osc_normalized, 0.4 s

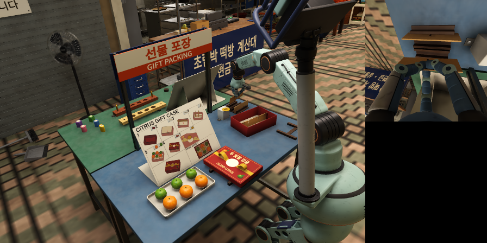R 635 -262 108, 21 -21 -95, 51 86 -8, 0, tips 0 -6 145, 6 2 145, -7 5 146. Base. Camera -395 947 877, 70 -50 -52, -62 -78 -9

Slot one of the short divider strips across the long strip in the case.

[-0.235, 0.149, 0.196, 0.108, -0.010, -0.496, 0.38, 0.000, 0.000, 0.000, 0.000, 0.000, 0.000, 0.000, 0.000, 0.000, 0.000, 0.000, 0.000]
